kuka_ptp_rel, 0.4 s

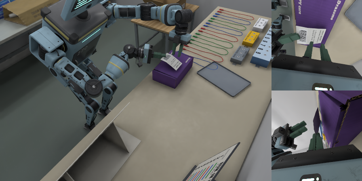R joints 90 4 -71 99 -13 -64 -23, 606 135 131, 90 42 -13, -14 -1 -99, 0. L joints 130 12 -73 39 93 -100 -62, 684 139 173, -1 -24 -97, 100 -3 0, 25. Torso joints 313. Base. Camera 1071 -788 913, -42 55 -72, 84 54 -7

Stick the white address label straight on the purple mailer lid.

R: PTP_REL {A1 -3.03, A2 -0.50, A3 -1.61, A4 -2.15, A5 -4.24, A6 2.18, A7 2.23}
R: GRIP(0.1)
L: PTP_REL {A1 -3.62, A2 2.54, A3 -2.81, A4 5.11, A5 1.13, A6 4.53, A7 1.50}
